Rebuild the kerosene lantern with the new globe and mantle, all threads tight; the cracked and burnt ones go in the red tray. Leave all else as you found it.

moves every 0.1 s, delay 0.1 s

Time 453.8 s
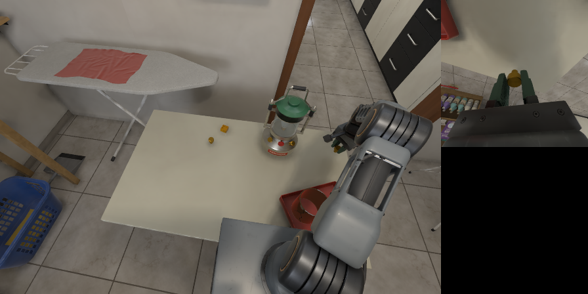C555 R628677374500600501457499590025e588579315

R471440514500490500500
R467441516500490500500
R465444517500490500500
R463446518500490501500
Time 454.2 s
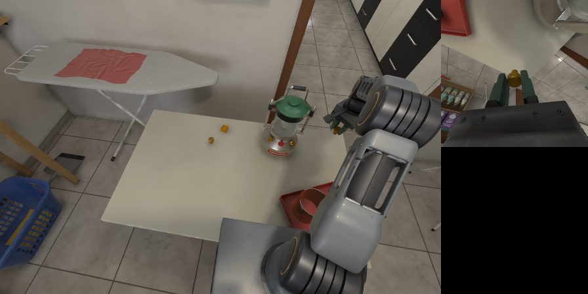C555 R616651379501600501445500583025e578565312

R461449518500489501500
R462455518500488500500
R466464517500488500500
R475478513499490500500
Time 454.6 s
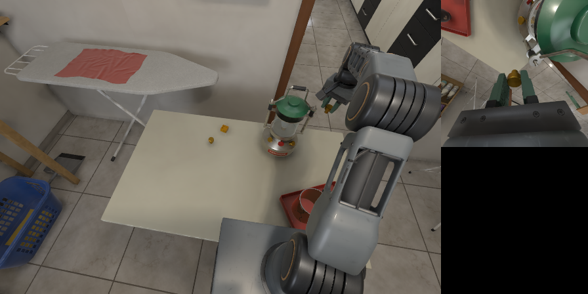C555 R600630387501600501432500573025e569558310

R483491508499492501500
R491501504
R497504501
R500503500501500500500
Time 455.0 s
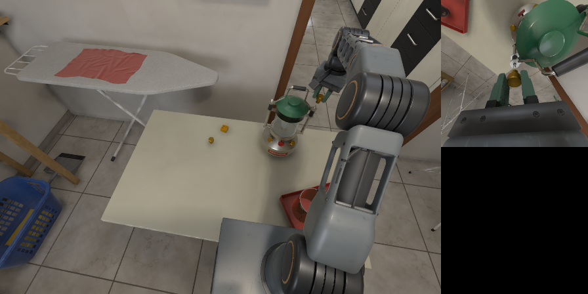C555 R592624391500600500424500565025e566558312

R501501500
hold
hold
hold
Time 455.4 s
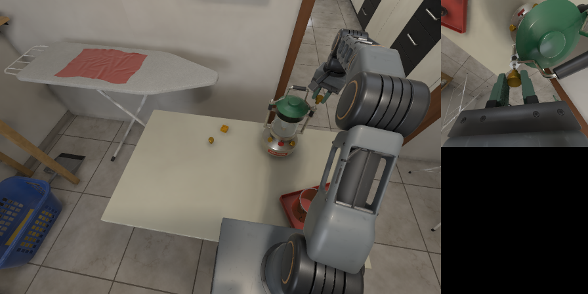C555 R592625391500600501424499565025e566558311

R500501500
R500502500
R500503500
R500504500
R500505500
